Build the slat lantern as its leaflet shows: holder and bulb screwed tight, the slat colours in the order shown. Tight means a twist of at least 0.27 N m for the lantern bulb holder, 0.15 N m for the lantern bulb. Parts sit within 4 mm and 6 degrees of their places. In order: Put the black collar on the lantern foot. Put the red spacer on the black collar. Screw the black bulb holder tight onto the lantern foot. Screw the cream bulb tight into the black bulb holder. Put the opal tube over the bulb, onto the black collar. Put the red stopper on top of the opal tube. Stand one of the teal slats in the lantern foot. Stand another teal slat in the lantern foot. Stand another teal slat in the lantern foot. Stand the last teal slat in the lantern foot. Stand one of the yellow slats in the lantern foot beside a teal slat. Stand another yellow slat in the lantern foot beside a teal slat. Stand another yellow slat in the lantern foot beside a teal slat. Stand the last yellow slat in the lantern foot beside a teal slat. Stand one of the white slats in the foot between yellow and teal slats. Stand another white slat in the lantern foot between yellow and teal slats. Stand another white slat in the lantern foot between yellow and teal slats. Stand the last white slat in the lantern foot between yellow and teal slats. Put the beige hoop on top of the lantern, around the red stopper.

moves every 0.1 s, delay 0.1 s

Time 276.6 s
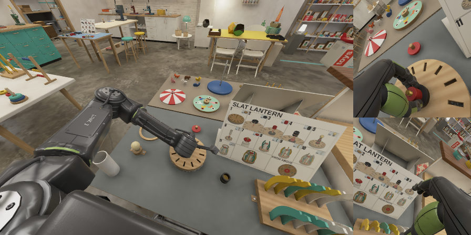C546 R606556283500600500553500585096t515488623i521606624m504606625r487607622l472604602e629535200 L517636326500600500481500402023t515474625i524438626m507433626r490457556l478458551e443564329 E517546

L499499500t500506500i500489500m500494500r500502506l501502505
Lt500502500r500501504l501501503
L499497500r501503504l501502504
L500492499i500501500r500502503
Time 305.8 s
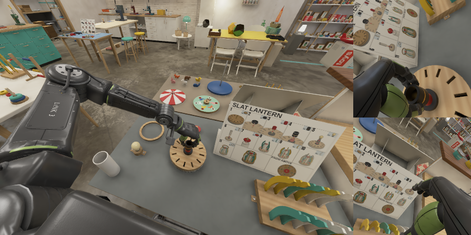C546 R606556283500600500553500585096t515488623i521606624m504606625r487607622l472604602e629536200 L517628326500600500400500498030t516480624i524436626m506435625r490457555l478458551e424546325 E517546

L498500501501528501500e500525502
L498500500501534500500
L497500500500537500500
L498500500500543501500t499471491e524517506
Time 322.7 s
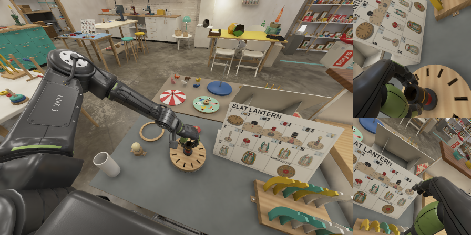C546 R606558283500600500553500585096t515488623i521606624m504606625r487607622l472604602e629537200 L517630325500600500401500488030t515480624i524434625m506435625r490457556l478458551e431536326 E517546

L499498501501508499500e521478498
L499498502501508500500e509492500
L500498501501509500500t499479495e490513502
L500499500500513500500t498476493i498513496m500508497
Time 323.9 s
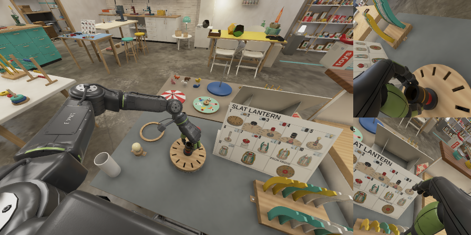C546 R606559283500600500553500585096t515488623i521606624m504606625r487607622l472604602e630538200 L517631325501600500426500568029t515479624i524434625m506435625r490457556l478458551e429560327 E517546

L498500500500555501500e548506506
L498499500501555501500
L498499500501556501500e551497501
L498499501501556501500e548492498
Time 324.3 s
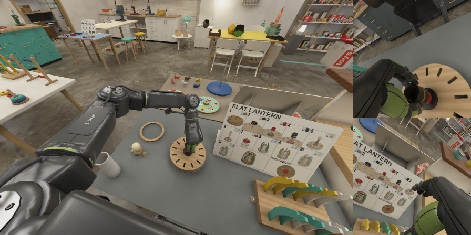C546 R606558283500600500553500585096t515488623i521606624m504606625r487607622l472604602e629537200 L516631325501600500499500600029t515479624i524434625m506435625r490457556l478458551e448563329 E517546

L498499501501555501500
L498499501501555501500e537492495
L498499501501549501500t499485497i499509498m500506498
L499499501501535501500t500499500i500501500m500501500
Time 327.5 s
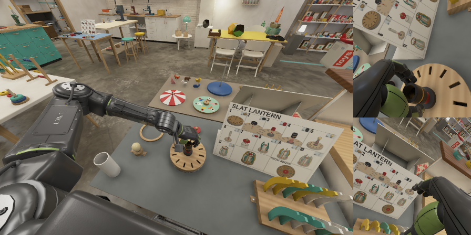C546 R606558283500600500553500585096t515488623i521606624m504606625r487607622l472604602e629537200 L516631326499600499412499453044t515482624i524424625m507424625r490460566l479461559e421562324 E517546

L500498501502450500500
L500498500501449500500
L499499499501449500500t500498500i500502500m500502500
L499500499501456500500t500495500i500504500m500504500e542516504
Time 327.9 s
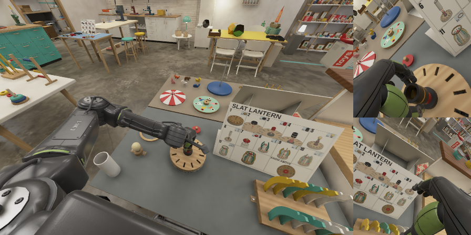C546 R606558283500600500553500585096t515488623i521606624m504606625r487607622l472604602e629537200 L516630327500600499459500409044t515482624i524424625m507424625r490460566l479461559e429571326 E517546

L499500499501467501500i500504500m500504500
L498499499501481501500t500501500i500504500m500504500
L498499499500493501500i500504500m500504500
Li500504500m500504500
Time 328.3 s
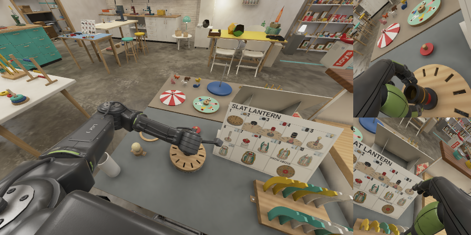C546 R606558283500600500553500585096t515488623i521606624m504606625r487607622l472604602e629537200 L515631327500600501500501400037t514481624i524429625m507429625r490460566l479461559e442577326 E517546

Li500504500m500504500
Li500504500m500504500
Li500499500m500504500
L499500499500500500500m500504500
Lt500492499i500504499m499502499
L500500498500503500500t501483497i499509498m499506497r500500497l500500498
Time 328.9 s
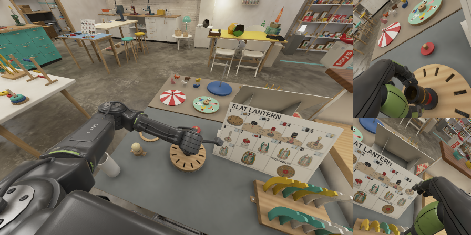C546 R606558283500600500553500585096t515488623i521606624m504606625r487607622l472604602e629537200 L515631327499600500500500400035t515482624i524431625m507434625r490460566l479461559e442577326 E517546

L501500498500514500500t501486498i499507499m499505498
L501499499499527499500t501487498i499507499m500507498r500500497l501500497
L501499499499541499500t502484497i499509498m500508497r500500497e463482498
L501499498500546499500t502482496i499510497m500509496l501499498
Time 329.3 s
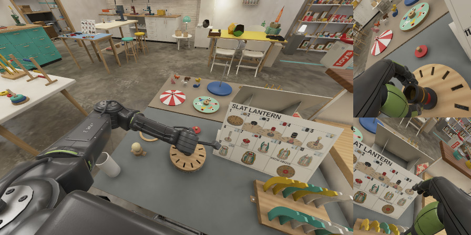C546 R606558283500600500553500585096t515488623i521606624m504606625r487607622l472604602e629537200 L516631327500600500479500402031t515479624i524433625m506434625r490460563l479461557e437575326 E517546

L500499498500538499500t502481495r500500497l500500498
L500499498500529499500t502478494i499511497m500510496r500500497l500500498
L500499498500524500500t502477494i498511497l500500498
L500499498500523500500t502482496i499509498m500508498r500499497l500499498e489485499
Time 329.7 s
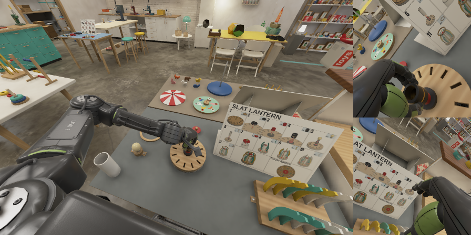C546 R606559283500600500553500585096t515488623i521606624m504606625r487607622l472604602e629537200 L516631326500600500427500432030t515478624i524433625m506435624r490460560l479461554e423567324 E517546

L500498498499523499500m500508497l500499498
L500498498499523499500
L500499498500523500500t501481496i498510497m500509497r500499499l500499499
L500499498500523500500t501478494i498511496m500510496l500499499
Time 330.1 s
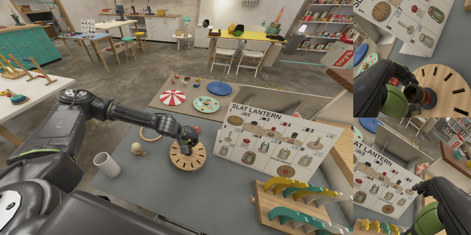C546 R606558283500600500553500585096t515488623i521606624m504606625r487607622l472604602e629537200 L516631326500600500410500457030t515479624i524433625m505435625r490459557l479459552e420562324 E517546

L500498498500523500500t501477494i498512496r499499499
L500498499500523500500t501481495i499510497m501508497r499499499
L500498499500523500500t501478494i499511497m501509496
L499498499501523499500t500475493i499512496m501510496r500498499
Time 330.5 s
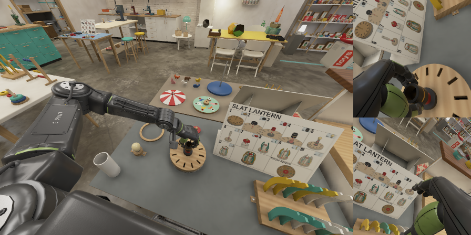C546 R606558283500600500553500585096t515488623i521606624m504606625r487607622l472604602e629537200 L516631326499600500400499495030t517479624i524433625m506435624r490458556l478458551e422554325 E517546

L499498499501523499500t499473492i498513496m500511496
L499498499500522500500t498473492
L500498498500516500500t497474492i498514496
L499498498500511500500t495474492
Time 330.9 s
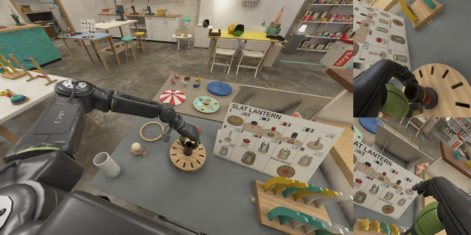C546 R606558283500600500553500585096t515488623i521606624m504606625r487607622l472604602e629537200 L516631326500600500403500523029t519478624i523433625m506435625r490457556l478458551e423556325 E517546

L499498498500509500500e503502501
L499498498500509500500
L499498498500509500500t493474492
L499499499500499500500
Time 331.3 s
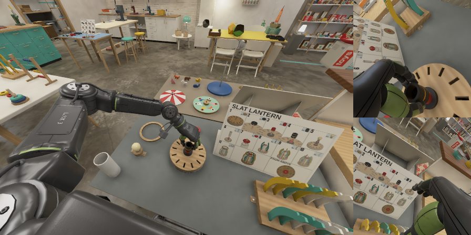C546 R606558283500600500553500585096t515488623i521606624m504606625r487607622l472604602e629537200 L516631325500600500407500537029t520478624i523433625m506436625r490457556l478458551e424558325 E517546

L499499499500495500500
Lt492474492
hold
hold
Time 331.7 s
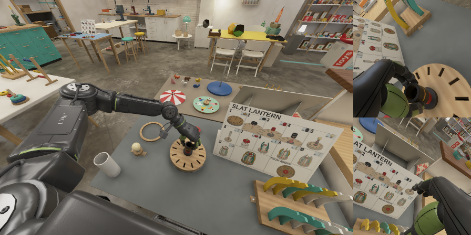C546 R606558283500600500553500585096t515488623i521606624m504606625r487607622l472604602e629537200 L516631326500600500406500535029t518478624i524433625m506436625r490457556l478458551e424558326 E517546

Lt496480495i499510497m500508497
Lt498493499i500504499m500503499
Lt500501500i500499500m500499500
Lt500503500i500497500m500497500
L499499499500500500500t499505500i500495500m500495500
Lt497509500i500488500m500485500r500502504l500500503
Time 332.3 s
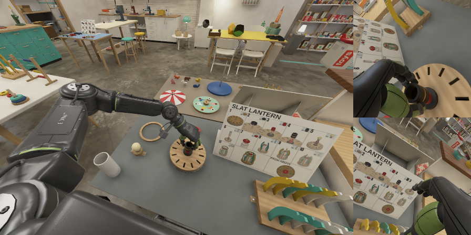C546 R606559283500600500553500585096t515488623i521606624m504606625r487607622l472604602e629537200 L516631326500600500406500535033t519481624i524431625m505434625r490457556l478458551e424558326 E517546

Lt497507500i500491500m501487500l500501503
Lt497502500m501491500r500502507l501502506
Lm501498500r500501504
Lt499498500r500500504l500500503
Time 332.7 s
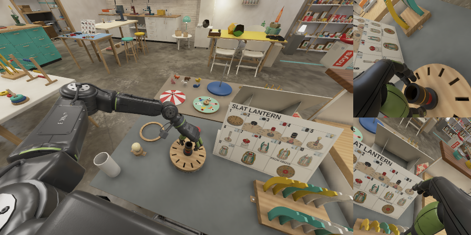C546 R606559283500600500553500585096t515488623i521606624m504606625r487607622l472604602e629537200 L517631326500600500406500535053t516488624i524421625m506420625r490459560l478460554e424558326 E517546

Lr500500502l500500502
Lr500500502l500500502
Lr500500502l501501502
hold
Lr500501501
L499496500
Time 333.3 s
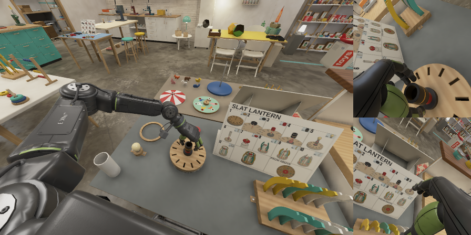C546 R606559283500600500553500585096t515488623i521606624m504606625r487607622l472604602e629537200 L517631326500600500406500535051t515486624i524421625m507420625r490459565l479461559e424558326 E517546

L499491499
L497483499500499500500
L493475499500496499500
L484472499500492499500t500504500i500495500m500495500
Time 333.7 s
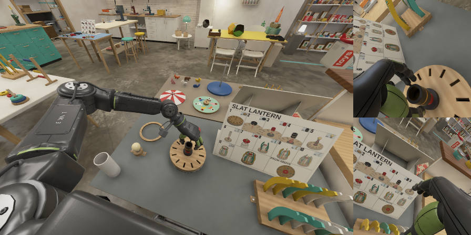C546 R606559283500600500553500585096t515488623i521606624m504606625r487607622l472604602e629537200 L516626326500600500406500533051t515486624i524421625m507420625r490460566l479461560e421555325 E517546

R498498499 L471473500500488500500
L459479500500485500500
L451487501500484500500t500502500
L446495502499485500500
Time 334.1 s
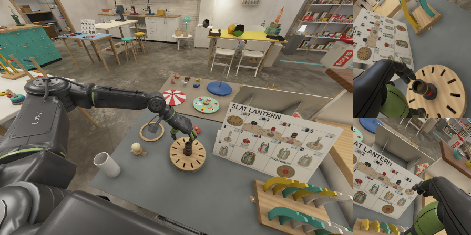C546 R606558283500600500553500585096t515488623i521606624m504606625r487607622l472604602e629537200 L505617326500600501402500518059t515490624i524416625m507416625r490460566l479461560e409550319 E517546

L445502503499486500500
L445507504500487500500
L446510504500488500500
L446512504499488500500
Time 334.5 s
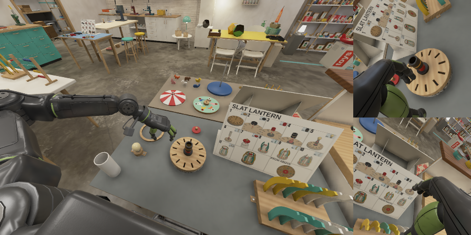C546 R606558283500600500553500585096t515488623i521606624m504606625r487607622l472604602e630537200 L482617328501600501400501496060t515491624i524416625m507416625r490460566l479461560e389553302 E517546

L447514504499488501500e473511456
L449516505500489501500
L453517505500489501500
L462514504500490500500
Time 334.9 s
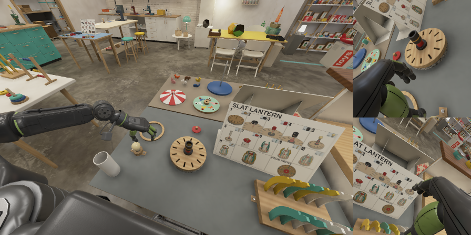C546 R606557283500600500553500585096t515488623i521606624m504606625r487607622l472604602e629536200 L459622330501600500402501478060t515491624i524416625m507416625r490460566l479461560e377555283 E517546

L474511504500493500500e495503483
L486507502e498503491
L495502501500499501500e500502497
Le501500500
